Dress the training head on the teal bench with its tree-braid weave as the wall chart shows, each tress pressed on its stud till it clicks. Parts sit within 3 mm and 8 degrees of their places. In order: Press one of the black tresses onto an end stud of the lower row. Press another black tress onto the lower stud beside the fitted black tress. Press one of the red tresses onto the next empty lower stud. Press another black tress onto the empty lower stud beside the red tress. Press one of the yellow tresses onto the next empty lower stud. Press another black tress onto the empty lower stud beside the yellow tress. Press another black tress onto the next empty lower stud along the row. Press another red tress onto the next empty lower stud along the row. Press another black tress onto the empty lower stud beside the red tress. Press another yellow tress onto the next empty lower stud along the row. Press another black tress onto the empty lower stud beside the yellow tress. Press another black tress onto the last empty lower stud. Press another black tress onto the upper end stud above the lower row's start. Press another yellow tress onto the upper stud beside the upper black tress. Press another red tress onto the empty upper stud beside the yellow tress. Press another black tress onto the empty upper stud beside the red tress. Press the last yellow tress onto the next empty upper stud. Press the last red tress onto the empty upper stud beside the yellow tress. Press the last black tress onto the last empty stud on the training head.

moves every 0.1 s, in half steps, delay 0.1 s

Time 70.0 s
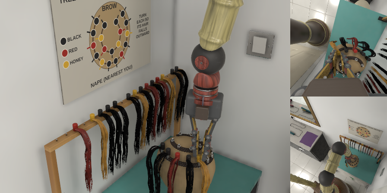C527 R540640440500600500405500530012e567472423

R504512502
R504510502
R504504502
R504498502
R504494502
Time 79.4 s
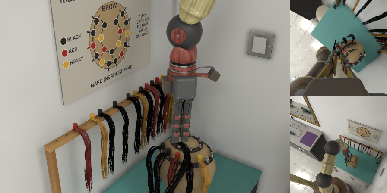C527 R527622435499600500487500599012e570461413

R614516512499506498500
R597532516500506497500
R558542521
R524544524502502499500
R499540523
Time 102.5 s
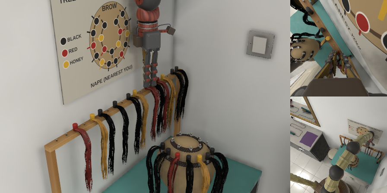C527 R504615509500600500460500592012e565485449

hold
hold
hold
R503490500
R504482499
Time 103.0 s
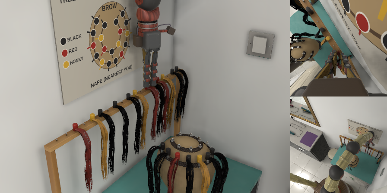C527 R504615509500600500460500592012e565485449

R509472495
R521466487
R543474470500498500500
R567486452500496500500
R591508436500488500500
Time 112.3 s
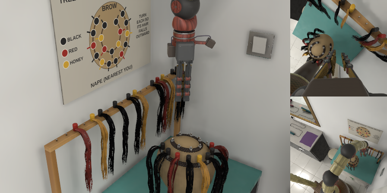C527 R528616488500600499503501600020e577468439

R435472592503570500500
R441482581501554502500
R455494564501536502500
R469502546501524502500
R484504527
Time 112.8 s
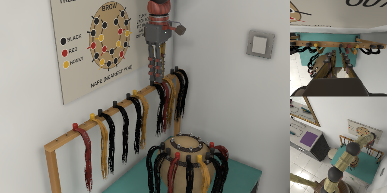C527 R511610510501600499555500583020e570479448

R492500515
hold
R503496500501500502500
hold
hold
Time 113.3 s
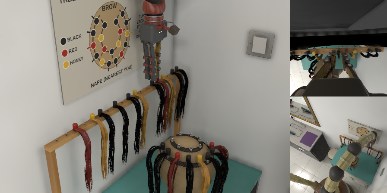C527 R508611514500600500559500581020e568483451

hold
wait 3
R503500500
R503506500
R504510499
R504512499
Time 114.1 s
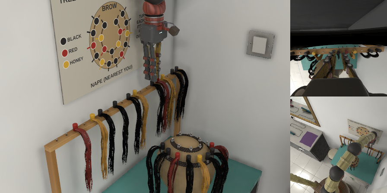C527 R508612514500600500559500581020e568483451

R504510499
R502510499
R502504499
hold
hold
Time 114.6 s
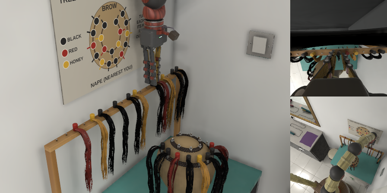C527 R508615514500600500559500581020e567485452

R504496499500500500480
hold
hold
hold
hold
hold
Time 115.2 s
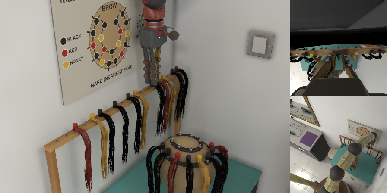C527 R508615514500600500559500581015e567485451

hold
hold
hold
hold
hold
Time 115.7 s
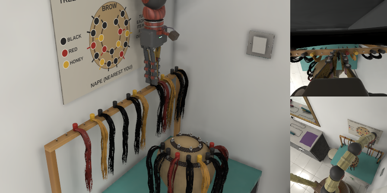C527 R508615514500600500559500581012e567485451

hold
R503490500
R504484499
R507472496
R516468488
R536472474
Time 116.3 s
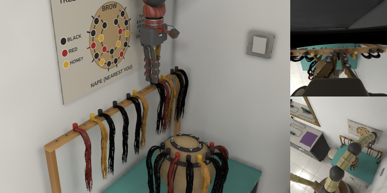C527 R509613514500600500559500581012e568483451

R557484455500496500500
R574504435500480500500
R579520420499462498500
R580534409499450498500
R578538404499444498500
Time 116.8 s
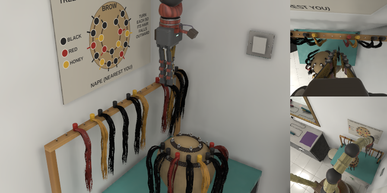C527 R522612502500600501548500588012e575472444

R581540405499442498500
R583536406499442498500
R582528409497444500500
R579520412497448500500
R572522421499454498500
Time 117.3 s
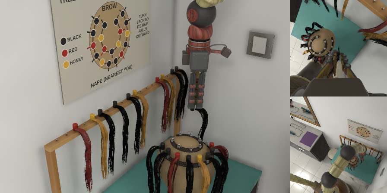C527 R542622479500600501500499600012e582465436

R560532432499460498500
R529542451499470498500
R499546469500482500500
R484540482500490500500
R485532489
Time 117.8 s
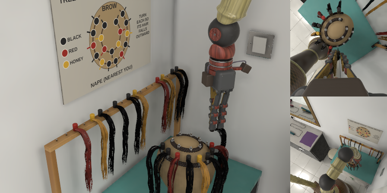C527 R553631464500600500470500595012e582467434

R490520495
R499510496
R503502497
R504500499
R503500500
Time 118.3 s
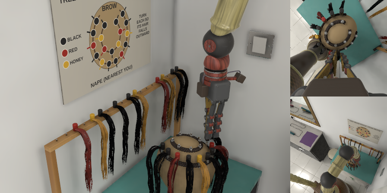C527 R550637462500600500468500595012e578471435

R501502502
R501504502
R503506500
R503504500
hold
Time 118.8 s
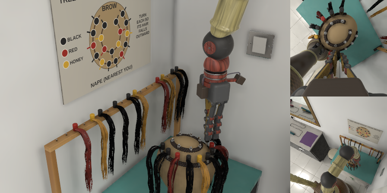C527 R550638462500600500468500595012e578472435

hold
hold
hold
hold
hold
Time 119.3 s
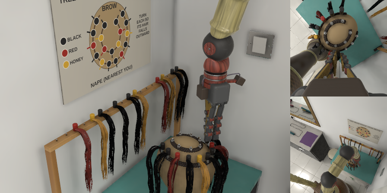C527 R550639462500600500468500595012e577473436

hold
hold
R503502500
R504508502
R506512500
R506512500
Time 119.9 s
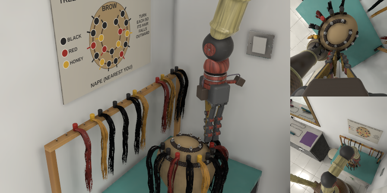C527 R550640462500600500468500595012e577473436

R506514500
R504512502500498500500
R504504502
R504498502
R504494502
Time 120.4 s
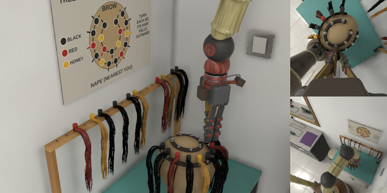C527 R550640462499600500467500595012e577474437

R504492502
R504490502
hold
hold
R504496499
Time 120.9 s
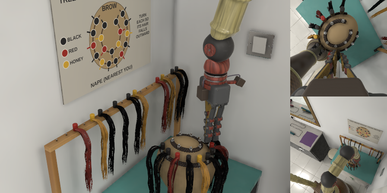C527 R550640462500600500467500595012e577473436

hold
hold
hold
R503496500
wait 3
R503498500500500500510
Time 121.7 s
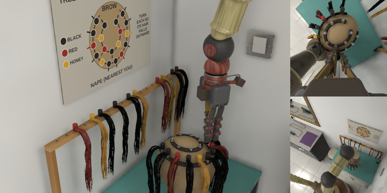C527 R550640462500600500467500595012e577473436

R503498500500500500505
hold
hold
R503494500
R504486499
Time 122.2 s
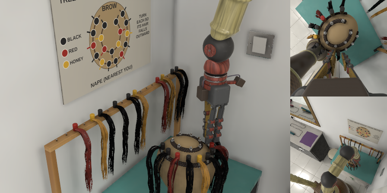C527 R550640462500600500467500594022e577473436

R506474500
R504462502500502500500
R499450508500506500503
R490440525500514500500
R480438550500522500500
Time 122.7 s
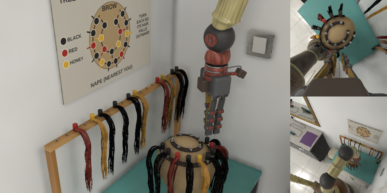C527 R550632463500600500470500595017e580468434

R465446579500532500500
R458458598499542498500
R450462610500550500500
R447462616500554500500
R447460616500556500500
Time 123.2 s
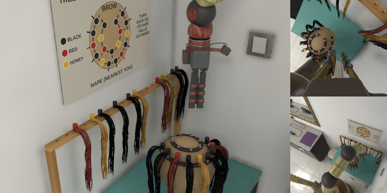C527 R539620485500600500504500600020e581466438

R447460616501556502500
R449460614503554500500
R450464610503548500500
R454474599501540502500
R460486585501532502500
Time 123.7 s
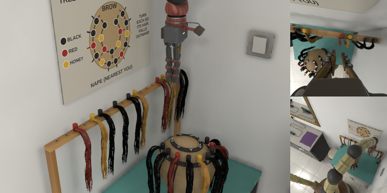C527 R525611514501600500548500588020e577475449

R470498566501520502500
R480502547503512500500
R490502525
R495500512
hold
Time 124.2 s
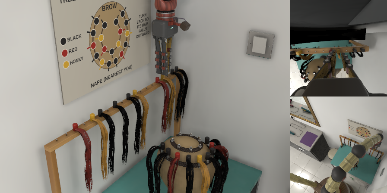C527 R518611527501600500559500580020e574485457

R503498500501500502500
hold
hold
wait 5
R500496497
hold
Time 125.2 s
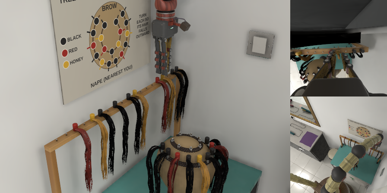C527 R518611528500600500559500580020e574486457

R500496497
hold
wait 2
R503500497
R503506497
R503510497
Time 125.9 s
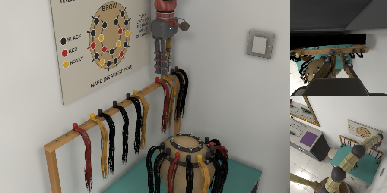C527 R518612528500600500559500580020e573486457

R503512497
R502510499
R503508497
R502504499
R503500497
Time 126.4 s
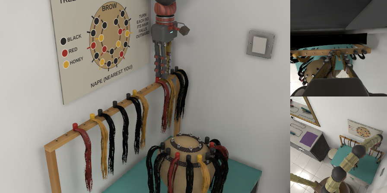C527 R518615528500600500559500580020e573488458

hold
R503496497500500500480
hold
hold
hold
hold
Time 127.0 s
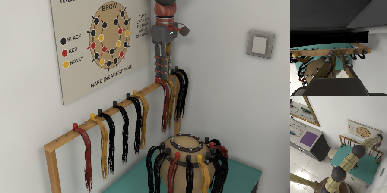C527 R518616527500600500559500580017e573488458

hold
hold
hold
hold
hold
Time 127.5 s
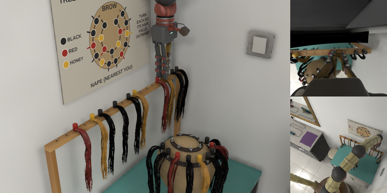C527 R518616527500600500559500580012e573488458

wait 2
R502490499
R503484497
R507472496
R515468490
R531472475
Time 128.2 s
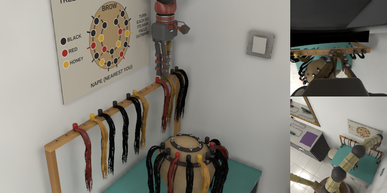C527 R518613527500600500559500580012e573486457

R548484458500494500500
R555502436500474500500
R551516418499450498500
R543532404499432498500
R539538396499420498500
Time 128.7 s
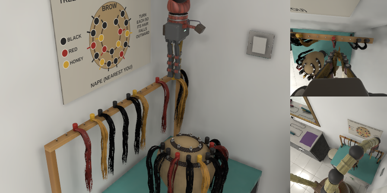C527 R529612515500600501545500589012e579475451

R541540392497416500500
R545538394497416500500
R549530398498418501500
R549524404500422500500
R547522414500430500500
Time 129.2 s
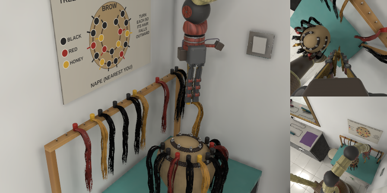C527 R539622489500600500475500597012e581469442

R540530425499438498500
R521540439497454500500
R500544452497470500500
R491542468500484500500
R488534481500492500500
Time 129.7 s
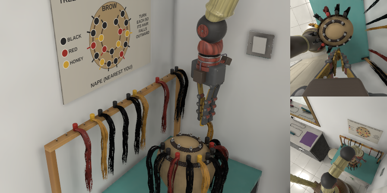C527 R546631472500600500433500575012e580470437

R494522490
R500510494
hold
R504500499
R503500500
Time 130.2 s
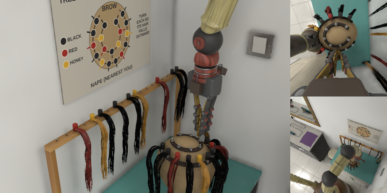C527 R544637469500600500431500572012e576474437

R501502502
R501504502
R503506500
R504504499501500502500
hold
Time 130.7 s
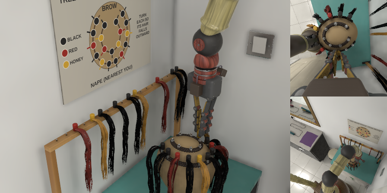C527 R544638469500600500431501572012e576475438

hold
hold
hold
hold
hold
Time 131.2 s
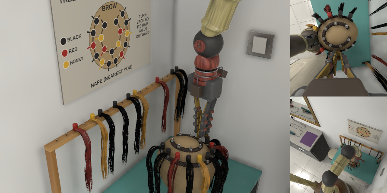C527 R544639469500600500431500572012e576475438

hold
hold
R503502500
R503508500
R503512500
R503514500
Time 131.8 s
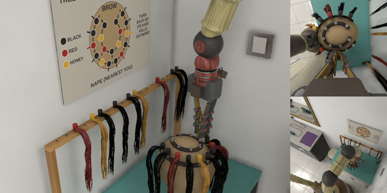C527 R544640469500600500431500572012e576476438

hold
hold
R503504500
R503498500
R503494500
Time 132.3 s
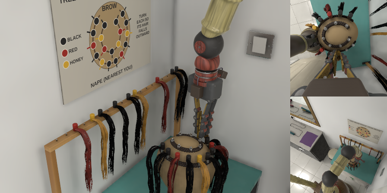C527 R545640469500600500431500572012e575476439

R503490500
hold
hold
R504496499
hold
